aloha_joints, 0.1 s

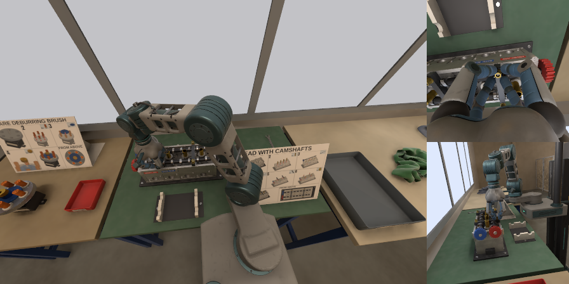R joints -9 -53 21 93 0 67 25, 411 384 176, 0 0 -100, 80 61 0, 16, tips 0 -16 158, 21 0 157, 0 19 157, -20 0 157. Torso joints 574. Base. Head -6 49. Camera 18 155 743, 66 -7 -75, -10 -99 0
[-0.163, -0.927, 0.359, 1.621, 0.006, 1.162, 0.435, 0.10, 0.000, -0.016, 0.158, 0.021, 0.000, 0.157, 0.000, 0.019, 0.157, -0.020, 0.000, 0.157, 0.574, 0.000, 0.000, 0.000, -0.101, 0.850]

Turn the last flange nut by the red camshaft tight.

[-0.169, -0.920, 0.356, 1.625, 0.006, 1.160, 0.495, 0.00, 0.000, 0.005, 0.144, -0.012, 0.000, 0.136, 0.000, -0.014, 0.135, 0.012, 0.000, 0.136, 0.574, 0.000, 0.000, 0.000, -0.104, 0.850]
